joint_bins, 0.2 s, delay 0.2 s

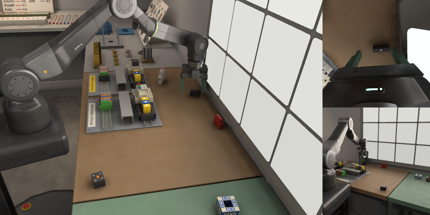R joints -5 66 45 0 69 121, 757 -3 889, 0 0 -100, 90 -43 0, 90. Torso joints 493. Base. Camera 135 -936 1494, 37 76 -54, 90 -43 3

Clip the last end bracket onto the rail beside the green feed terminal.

128 128 128 128 128 128 208 128 128 128 128
